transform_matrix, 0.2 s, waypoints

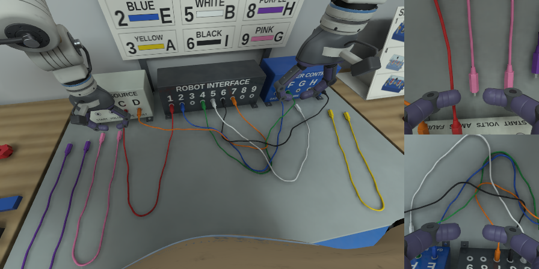R 347 -278 174, 0 -1 -100, 0 100 -1, 22, tips 0 -20 129, 0 19 130. L 444 199 50, 0 0 -100, 3 100 0, 23, tips 0 20 131, 0 -19 131. Base. Camera 109 -14 415, 59 -11 -80, -18 -98 0
right matrix: -1.000 -0.001 0.003 0.347 -0.001 1.000 -0.008 -0.278 -0.003 -0.008 -1.000 0.174; gripper: 0.022; thumb: 0.000 -0.020 0.129; index: 0.000 0.019 0.130
left matrix: -1.000 0.029 0.003 0.444 0.029 1.000 0.002 0.199 -0.003 0.002 -1.000 0.050; gripper: 0.023; thumb: 0.000 0.020 0.131; index: 0.000 -0.019 0.131
base: 0.000 0.000 0.000

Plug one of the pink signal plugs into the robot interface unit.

right matrix: -1.000 -0.001 0.002 0.346 -0.001 1.000 -0.007 -0.277 -0.002 -0.007 -1.000 0.174; thumb: 0.000 -0.020 0.130; index: 0.000 0.020 0.130
left matrix: -1.000 0.016 0.002 0.443 0.016 1.000 0.003 0.201 -0.002 0.003 -1.000 0.028; thumb: 0.000 0.021 0.130
